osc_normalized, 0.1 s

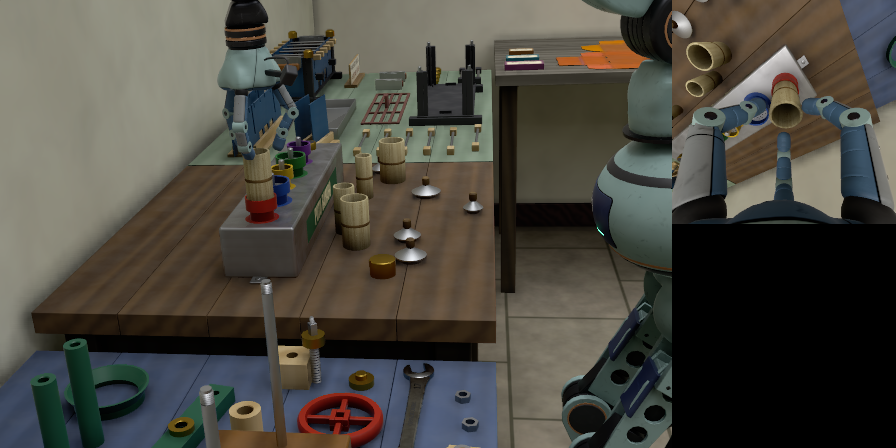R 603 184 1003, 0 0 -100, 91 41 0, 48, tips 0 -32 146, 27 16 146, -28 16 146. Base. Camera 252 1434 1352, 17 -92 -35, -98 -16 -6

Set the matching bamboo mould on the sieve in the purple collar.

[-0.055, -0.080, 0.038, 0.000, -0.002, -0.062, 0.32, 0.000, 0.000, 0.000, 0.006, 0.003, 0.001, 0.000, 0.000, 0.000, 0.000, 0.000, 0.000]
